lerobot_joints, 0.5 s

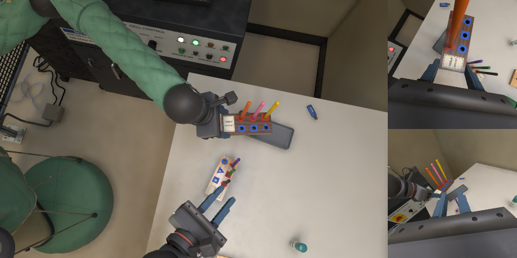R joints 52 106 -32 132 74 -40 -132, 617 -513 1189, 92 12 -37, 9 -99 -11, 24. L joints 100 -1 -83 84 -105 76 50, 763 -369 1056, 42 -32 -85, -61 -79 0, 59. Torso joints 524. Camera 551 -482 1865, 16 19 -97, 77 -64 1
{"right_j1.pos": 52.4, "right_j2.pos": 106.0, "right_j3.pos": -31.6, "right_j4.pos": 131.9, "right_j5.pos": 73.6, "right_j6.pos": -39.5, "right_j7.pos": -132.2, "right_grip.pos": 22, "left_j1.pos": 99.7, "left_j2.pos": -1.0, "left_j3.pos": -83.2, "left_j4.pos": 84.4, "left_j5.pos": -105.5, "left_j6.pos": 76.3, "left_j7.pos": 50.1, "left_grip.pos": 54, "t1.pos": 524.1}

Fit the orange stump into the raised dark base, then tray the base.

{"right_j1.pos": 51.3, "right_j2.pos": 100.7, "right_j3.pos": -27.4, "right_j4.pos": 129.9, "right_j5.pos": 70.1, "right_j6.pos": -39.9, "right_j7.pos": -136.5, "right_grip.pos": 22, "left_j1.pos": 98.6, "left_j2.pos": -2.0, "left_j3.pos": -78.3, "left_j4.pos": 80.0, "left_j5.pos": -96.9, "left_j6.pos": 73.1, "left_j7.pos": 25.3, "left_grip.pos": 45, "t1.pos": 524.2}
